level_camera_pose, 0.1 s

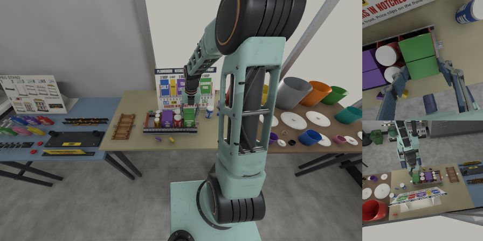R 51 561 493, 1 100 -1, 100 -1 1, 71. Base. Camera 1477, 0 78 62, 100 0 0
R513640373501600499600499501071 B500500500

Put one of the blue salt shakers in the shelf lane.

R513636373501600500600499500064
